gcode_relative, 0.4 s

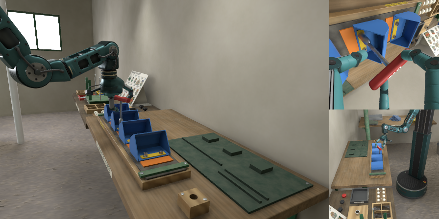R 581 -143 1031, 69 14 -71, 70 15 70, 72, tips 0 -44 152, 38 22 152, -39 22 153. Base. Camera -218 -620 1242, 92 30 -26, 32 -95 4

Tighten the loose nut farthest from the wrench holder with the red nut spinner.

G91 G1 X3.5 Y13.3 Z-0.2 A0.2 B0.3 C-45.6 S71.7
